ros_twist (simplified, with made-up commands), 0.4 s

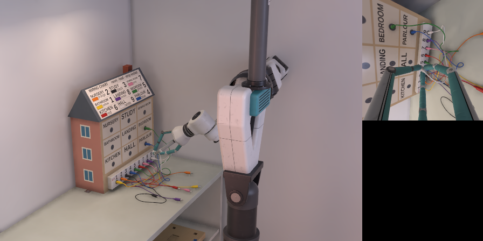R 535 -408 137, 78 -9 -62, -53 43 -73, 8, tips 0 -11 199, 8 5 199, -10 6 199. Base. Camera -472 1439 1011, 41 -85 -33, -90 -43 -1

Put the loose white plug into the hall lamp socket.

twist: {linear: {x: 0.121, y: 0.024, z: -0.048}, angular: {x: -0.60, y: -0.16, z: 0.51}}
gripper: {position: 0.000}
thumb: {thumb_x: 0.000, thumb_y: 0.000, thumb_z: 0.000}
index: {index_x: 0.000, index_y: 0.000, index_z: 0.000}
middle: {middle_x: 0.000, middle_y: 0.000, middle_z: 0.000}
cmd_vel: {linear: {x: 0.000, y: 0.000}, angular: {z: 0.000}}
